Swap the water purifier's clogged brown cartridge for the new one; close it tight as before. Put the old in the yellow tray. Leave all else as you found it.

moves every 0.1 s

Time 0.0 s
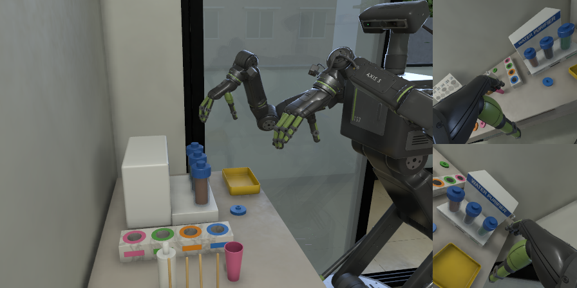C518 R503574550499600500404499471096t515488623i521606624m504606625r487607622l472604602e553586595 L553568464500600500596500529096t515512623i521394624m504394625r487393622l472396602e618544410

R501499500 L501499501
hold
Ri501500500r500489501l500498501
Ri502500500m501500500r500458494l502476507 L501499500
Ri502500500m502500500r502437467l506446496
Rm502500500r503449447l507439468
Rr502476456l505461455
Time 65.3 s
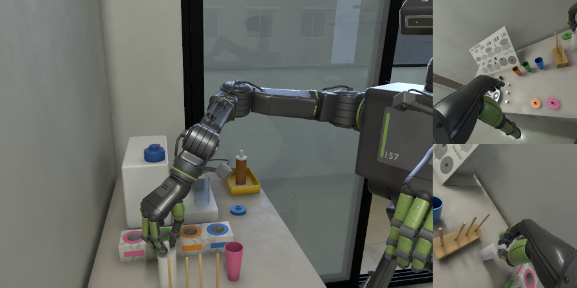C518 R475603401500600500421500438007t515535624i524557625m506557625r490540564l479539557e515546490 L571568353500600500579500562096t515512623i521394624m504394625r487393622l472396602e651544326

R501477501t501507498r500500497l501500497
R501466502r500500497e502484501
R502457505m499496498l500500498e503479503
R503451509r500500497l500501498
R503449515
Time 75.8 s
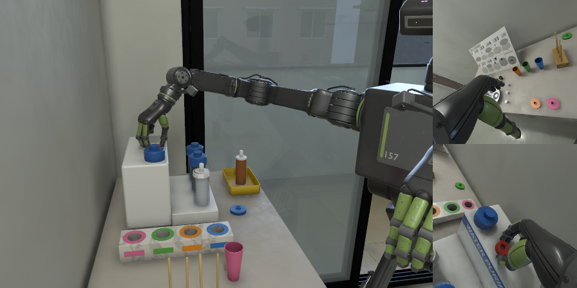C518 R453583501500600500421500438029t515523625i524568626m507568626r490540566l479539560e538551547 L571568353500600500579500562096t515512623i521394624m504394625r487393622l472396602e651544326

Rt500504499i500498499m500498499
Rt501510498i500497499m499498499r500500498l500501498
Rt501517496i499496498m499497498r500500497l500500497
R501497499t501514497m499495498l501500497
R502492499t501514497i499493498m500493498r500500497l501500497
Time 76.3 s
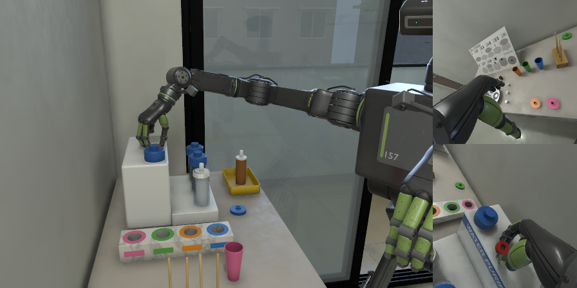C518 R453583501500600500421500438027t515525624i524567625m506567625r490540563l479539557e538551547 L571568353500600500579500562096t515512623i521394624m504394625r487393622l472396602e651544326

R504487500t501513497i499492498r500500497
R513485502l500500498
R523485504r500500497l500500498
R535488506
R544493505r500501497l500501498
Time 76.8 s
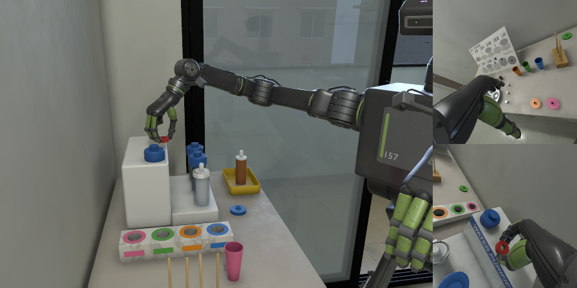C518 R462577502499600500421500438027t515525624i524567625m506567626r490540559l479539554e543553552 L571568353500600500579500562096t515512623i521394624m504394625r487393622l472396602e651544326

R546497497
R545499487500500499500
R540500475m500493497r500501498l500501499
R533501467e503504501
R526506468
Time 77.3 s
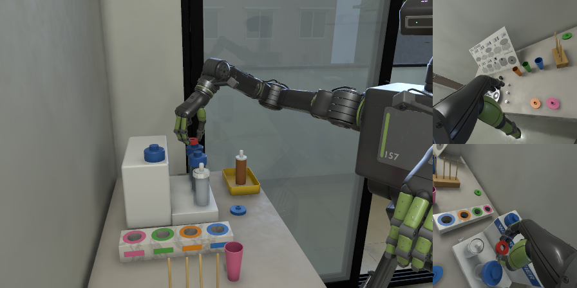C518 R482577496500600500421500439027t515525624i524566625m506567625r490541557l478541552e552557558 L571568353500600500579500562096t515512623i521394624m504394625r487393622l472396602e651544326

R519511474r499501499l500501499
R512513485
R506510494
R503506499
R502502499
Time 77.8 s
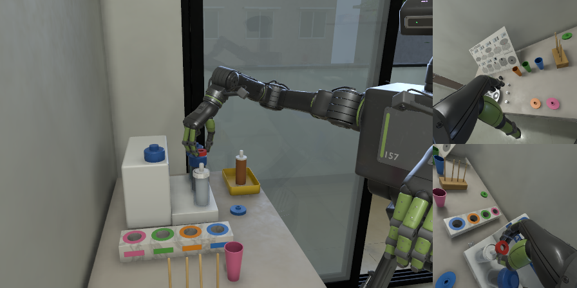C518 R489583487500600500421500438027t515525624i524566625m507567625r490542556l478542551e553558558 L571568353500600500579500562096t515512623i521394624m504394625r487393622l472396602e651544326

hold
R501499500
R501499500
hold
hold
R502504500
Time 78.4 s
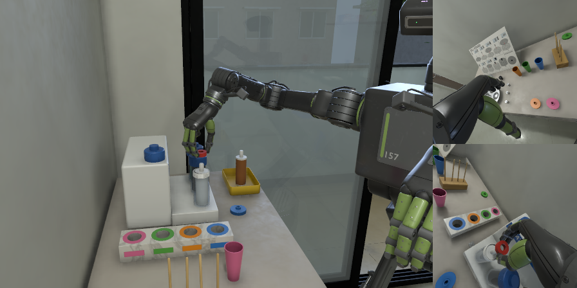C518 R489584486500600500421500438027t515525624i524566625m507567625r490542556l478542551e553558558 L571568353500600500579500562096t515512623i521394624m504394625r487393622l472396602e651544326

R502510501
R502513501
R502512501
R501510500
R501508500
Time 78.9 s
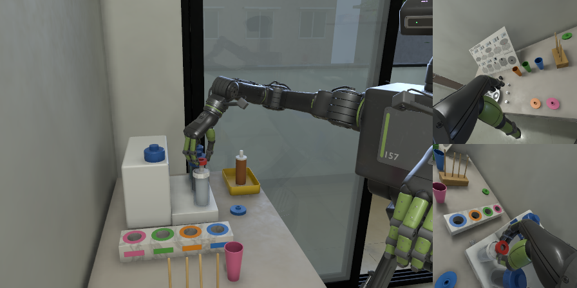C518 R489591487500600500421500438027t515525624i524566625m507567625r490542556l478542551e555558560 L571568353500600500579500562096t515512623i521394624m504394625r487393622l472396602e651544326

R502508500
R502509500
R502509499
R501508500
R501504500
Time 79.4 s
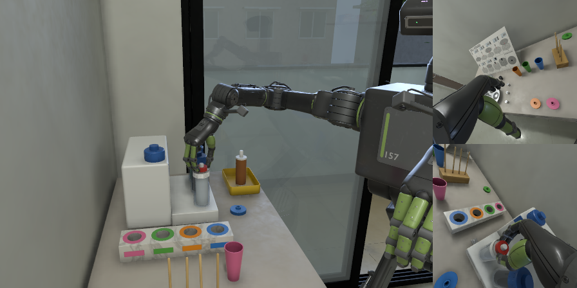C518 R489595487500600500421500438027t515525624i524566625m507567625r490542556l478542551e556558560 L571568353500600500579500562096t515512623i521394624m504394625r487393622l472396602e651544326

hold
hold
Rt501510498i499495499m500495498
Rt500503500i500498500m500498500
Rt500499500i500501500m500501500
R501497499500499500500t500497500i500503500m500503500
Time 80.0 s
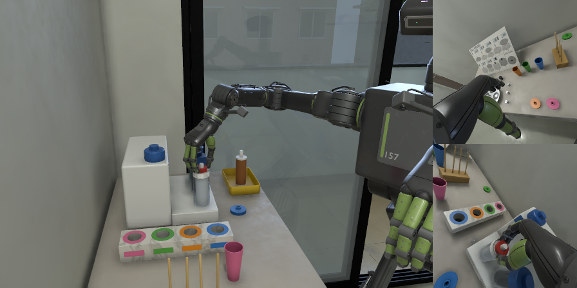C518 R489596487500600500421500438030t515523624i524567626m507568626r490542556l478542551e556558560 L571568353500600500579500562096t515512623i521394624m504394625r487393622l472396602e651544326

R501492499t500496500i500505500m500505500
R501485500t500483500i500518500m500518500r500500503l501498504
R501474500500499501500t500482500i500520500m500520500r500499504l500499503e495501497
R499464499500497501500r500498507l501498506e490499494
R494455497500496500500t500494500r500500504l500499503e483494490
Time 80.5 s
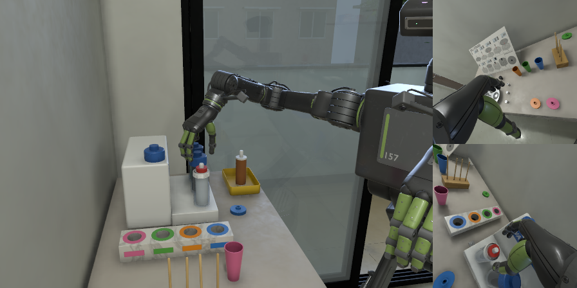C518 R488583487500600500424500436069t515505625i524589626m507589625r490541561l478540556e553558559 L571568353500600500579500562096t515512623i521394624m504394625r487393622l472396602e651545326

R488451496500495500500m500501500r500500504l500500503
R479457494500494500500l500500502
R469466492500494500500r500500502
R460479490501495500500r500500502
R455491488501495500500l501500501
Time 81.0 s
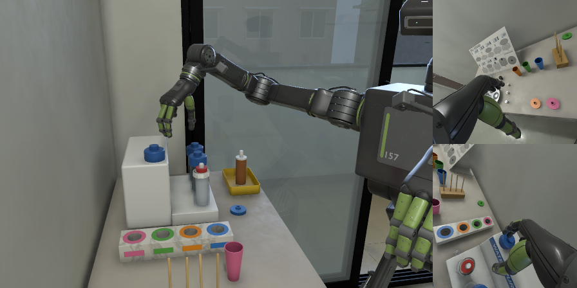C518 R472566483501600500431501428070t514504625i524589626m507589626r490541565l478539558e539550548 L571568353500600499579500562096t515512623i521394624m504394625r487393622l472396602e651544326

R457499489500496500500r500499501
R464503491500497501500l501500501e483487478
R476504495500497501500e488491484
R487504498
R495504499500499501500
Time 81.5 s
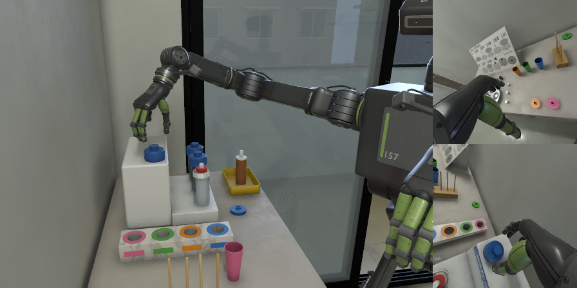C518 R457567479501600500435501424070t515504625i524589626m507589626r490540566l479539559e530545537 L571568353500600500579500562096t515512623i521394624m504394625r487393622l472396602e651544326

R499502499
hold
R501499500
hold
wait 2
R501505501m500499500
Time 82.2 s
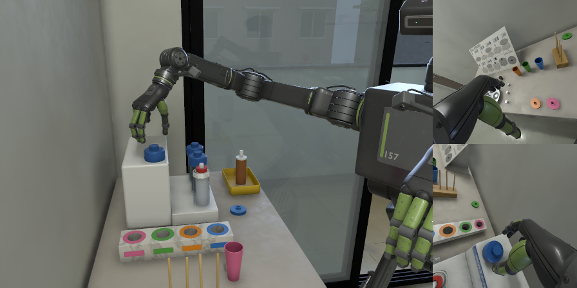C518 R456568479500600500435500424070t515504625i524589626m507589626r490540566l479539559e530545537 L571568353500600500579500562096t515512623i521394624m504394625r487393622l472396602e651544326

R500513501t501505500i500498500m500497499r500500499l500500499
R501522501t501500500i499500500m500499500r500500501l500499500
R502527501t501505500i500497500m500497500r500500499l500500499
R502523500t500501500i500499500m500499500r500500501l500500501
R502516500t500506500i500497500m500497500r500500499l500500499
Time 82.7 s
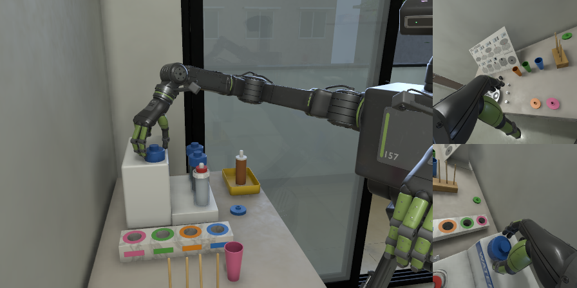C518 R456580480500600500435500424064t515508625i524587626m507586625r490540565l478539559e531548539 L571568353500600500579500562096t515512623i521394624m504394625r487393622l472396602e651544326

R501507500t500499500i500500499m500501500r500500501l501500501
Ri500501500
R502498499i500501500
hold
Rt500504500i500495500m500495500
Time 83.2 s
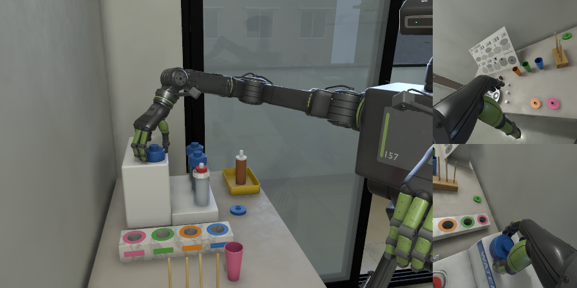C518 R456582479500600500435500424065t515507625i524588625m507587625r490540566l479539560e532549540 L571568353500600500579500562096t515512623i521394624m504394625r487393622l472396602e651544326

Rt500504500
Ri500495500m500495500
Rt500503500i500495500m500495500
Rt500503500i500495500m500495500
Rt500499500i500495500m499500500
Rt500503500i500499500m500499500
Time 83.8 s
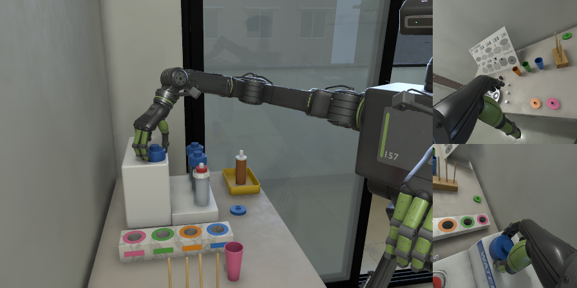C518 R456582480500600500435500424055t515509625i524579625m506580625r490540566l479539560e532549540 L571568353500600500579500562096t515512623i521394624m504394625r487393622l472396602e651544326

Rt500512499i500496500m500495499r500500498l500500498
Rt501521497i499492499m500490498r500500497l500500497
Rt501522497i499490499m500489498
R501498500500499500500t501523496i499487498m500487497r500500497l501500497
R501496500500497500500r500500497
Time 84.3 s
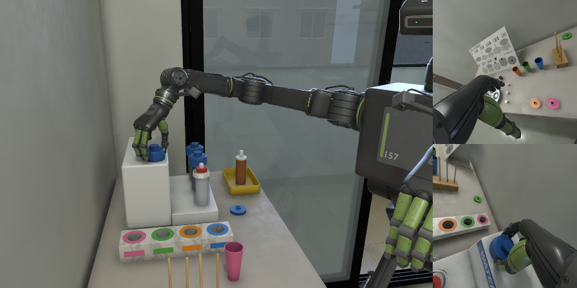C518 R456582480500600500436500423052t515513624i524579625m506579625r490540563l479539556e532549540 L571568353500600500579500562096t515512623i521394624m504394625r487393622l472396602e651544326

R502494499500495500500l501501498
R502493499500491500500r500500497l500500498
R502492500500487500500
R504492501500484500500t502523496r500501497l500500498
R506492501500482500500
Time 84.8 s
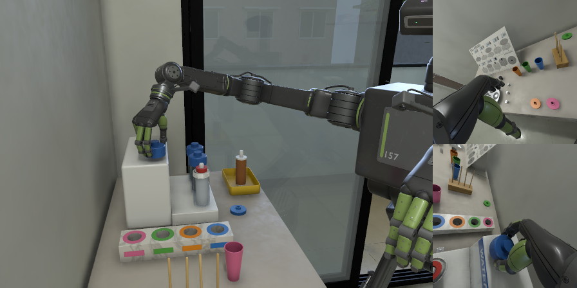C518 R457579480500600500455500411051t515512624i524579625m507579625r490540559l479540553e530548537 L571568353500600500579500562096t515512623i521394624m504394625r487393622l472396602e651544326

R508492501499482500500
R510493502499481500500r500501498l500501499
R512494502500481500500
R514495502500481500500
R517495503500481500500t503523496r499501499l500501499e499496498
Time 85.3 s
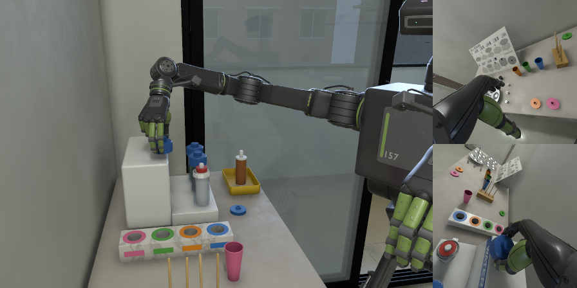C518 R462576481500600500489500401051t515512624i524579625m507579625r490542557l478541552e528547534 L571568353500600500579500562096t515512623i521394624m504394625r487393622l472396602e651544326

R519496504500482500500
R521496504500482500500
R523497504500481500500
R523498504500481500500
R522499504500481499500
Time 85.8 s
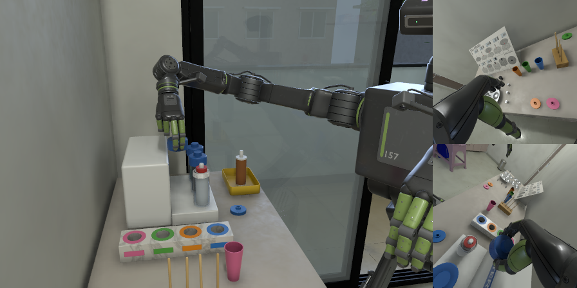C518 R474576483499600500524500403051t517512624i524579625m507579625r489542556l478542551e529547536 L571568353500600500579500562096t515512623i521394624m504394625r487393622l472396602e651544326

R520500504500481499500
R518500503500481500500
R517501503500482500500
R516502502500482499500
R515503503500481499500
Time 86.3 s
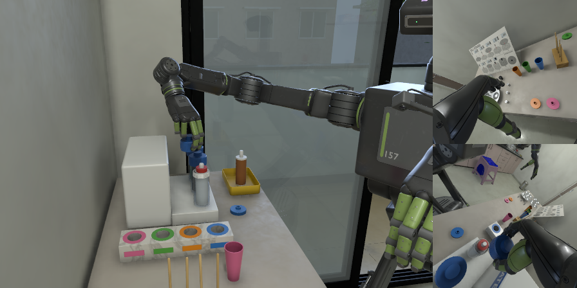C518 R482577485500600499553500415051t517512624i524579625m507579625r489542556l478542551e529548536 L571568353500600500579500562096t515512623i521394624m504394625r487393622l472396602e651544326

R513504502500481500500
R512505502500481500500
R511505501500481500500
R509506501500481500500t500523496r500501500e496496493
R508507501500481500500e497497494
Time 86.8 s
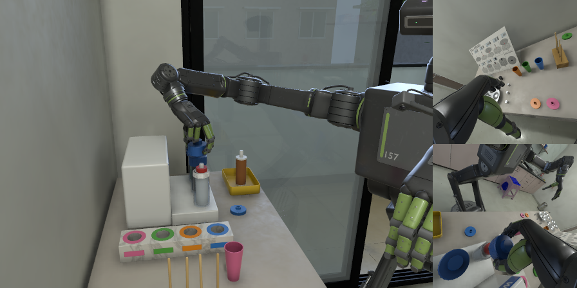C518 R487581486500600499582500443051t516512624i524579625m507579625r490543556l478542551e527548533 L571568353500600500579500562096t515512623i521394624m504394625r487393622l472396602e651544326

R507508501500482500500e497499494
R506509501501482500500e495496492
R504509501501484500500e496491492
R503507500500486500500e496489492
R502504500500490500500e499493495
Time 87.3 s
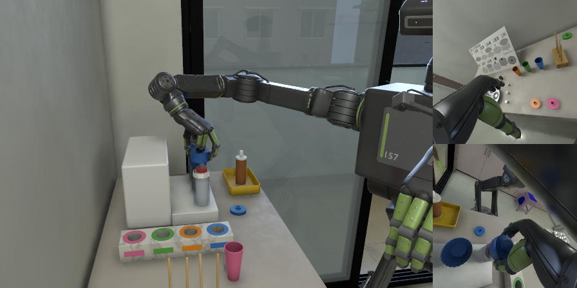C518 R489586486500600500595500470051t515512624i524579625m507579625r490543556l478542551e525544530 L571568353500600500579500562096t515512623i521394624m504394625r487393622l472396602e651544326

R502502500500494500500e497496495
R502501500500497500500
hold
R502499500500499500500t502523497i498488498
hold
